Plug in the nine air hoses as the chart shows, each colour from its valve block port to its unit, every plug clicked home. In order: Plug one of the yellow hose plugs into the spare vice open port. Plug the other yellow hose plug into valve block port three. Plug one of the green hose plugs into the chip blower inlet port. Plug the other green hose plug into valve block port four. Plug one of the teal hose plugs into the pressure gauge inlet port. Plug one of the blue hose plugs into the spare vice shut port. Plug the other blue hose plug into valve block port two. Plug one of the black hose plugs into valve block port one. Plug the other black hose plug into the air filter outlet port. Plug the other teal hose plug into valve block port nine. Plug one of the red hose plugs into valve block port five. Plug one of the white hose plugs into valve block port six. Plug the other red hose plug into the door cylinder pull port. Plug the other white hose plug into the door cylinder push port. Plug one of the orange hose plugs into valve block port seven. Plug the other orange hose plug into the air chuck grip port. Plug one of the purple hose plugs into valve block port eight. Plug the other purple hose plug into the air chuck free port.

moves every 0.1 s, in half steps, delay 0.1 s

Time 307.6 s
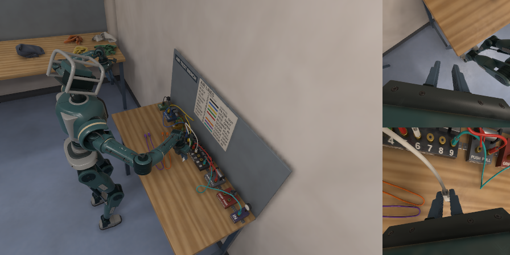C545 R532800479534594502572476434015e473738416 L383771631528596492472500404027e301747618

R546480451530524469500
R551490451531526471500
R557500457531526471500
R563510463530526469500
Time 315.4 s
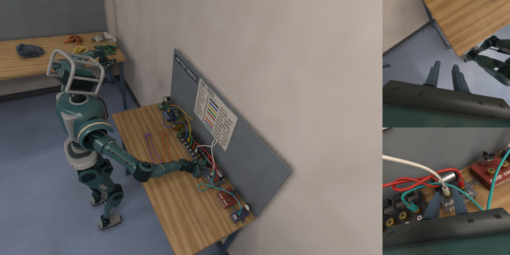C545 R571816468585550517520500402027e474752417 L383771631528596492472500404027e301747617

R421432469492500532500
R416434469491500539500
R421446474493500538500
R436462480494498531500
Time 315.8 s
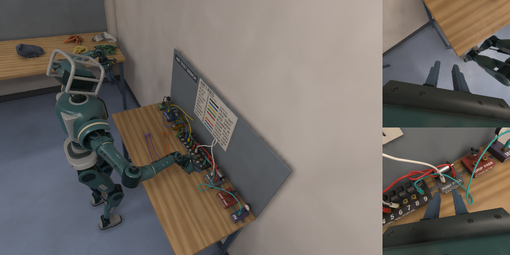C545 R553801461573567514519500402027e462744403 L383771631528596492472500404027e301747617

R461476487496498521500
R484490494
R497498499499500503500
R501500502498500501500
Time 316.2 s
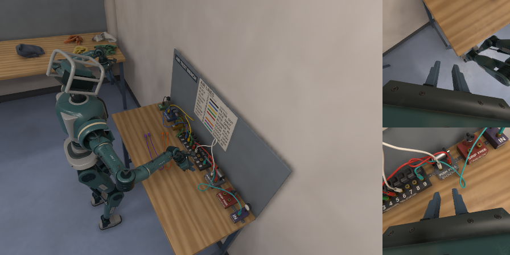C545 R543795458561578513520501402027e458744399 L383771631528596492472500404027e301747617

hold
R500500500
R496496506503504503500
R489490520508512512500
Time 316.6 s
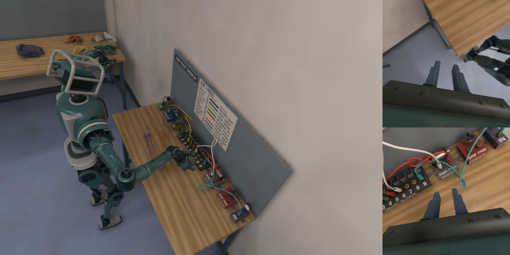C545 R543795459561578512520500402027e458743399 L383771631528596492472500404027e301747617

R479484538513520520500
R471482552518526527500
R466486561522532530500
R463490569523534531500
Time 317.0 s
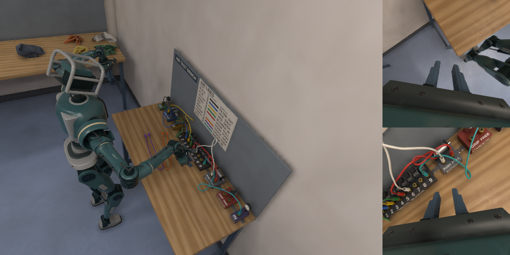C545 R539792466552585513506511401027e462742403 L383771631528596492472500404027e301747617

R462498572524532533500e531478536
R460504572524532533500
R460508572523532531500
R459514575523532531500
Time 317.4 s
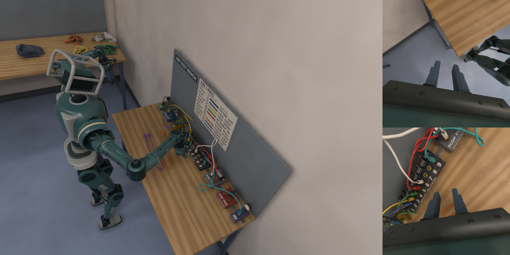C545 R531791481533593518476526407027e469738411 L383771631528596492472500404027e301747617

R458520578523532531500
R459524580525532531500
R459526580525532533500
R458530578524532533500e519504533
